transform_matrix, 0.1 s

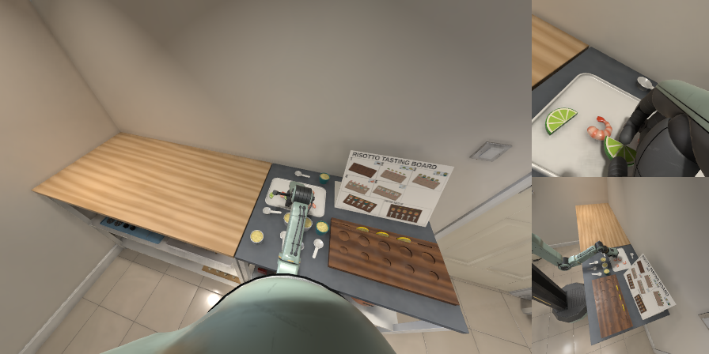R 661 49 34, 4 17 -98, 100 -5 3, 9, tips 22 36 129, 24 74 131, 8 52 81, -14 50 72. Base. Camera 107 21 787, 66 18 -73, 26 -96 0
matrix: 0.047 0.998 0.036 0.661 0.983 -0.052 0.175 0.049 0.176 0.027 -0.984 0.034; gripper: 0.009; thumb: 0.022 0.036 0.129; index: 0.024 0.074 0.131; middle: 0.008 0.052 0.081; ring: -0.014 0.050 0.072
base: 0.000 0.000 0.000

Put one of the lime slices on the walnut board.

matrix: 0.042 0.999 0.035 0.656 0.984 -0.048 0.171 0.015 0.172 0.027 -0.985 0.048; gripper: 0.006; thumb: 0.022 0.036 0.128; index: 0.024 0.072 0.129; ring: -0.014 0.049 0.073
